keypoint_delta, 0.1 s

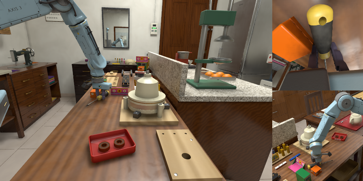R -212 296 786, -1 100 -1, 95 1 -31, 28. Base. Camera 312, 1 31 95, 100 -2 0

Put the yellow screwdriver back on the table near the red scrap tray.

R500467500527501492474500509
